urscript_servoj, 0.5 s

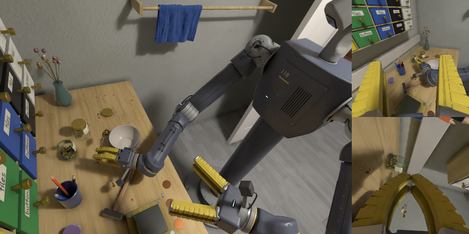R joints 39 8 -46 66 100 88 -37, 812 -228 109, 80 -60 -6, 15 9 98, 0. L joints 37 37 -26 116 -115 48 -30, 635 106 370, 54 -84 -7, -84 -53 -4, 110. Camera 805 235 824, -42 -54 -73, -87 48 15
servoj([0.6853, 0.1389, -0.8060, 1.1516, 1.7524, 1.5347, -0.6527]) # right
rq_move(254) # right
servoj([0.6498, 0.6401, -0.4538, 2.0217, -2.0098, 0.8357, -0.5291]) # left
rq_move(0) # left

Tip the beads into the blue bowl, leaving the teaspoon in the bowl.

servoj([0.6001, 0.0990, -0.7019, 1.3175, 1.6695, 1.7500, -0.6057]) # right
servoj([0.6500, 0.6400, -0.4540, 2.0222, -2.0117, 0.8360, -0.5275]) # left
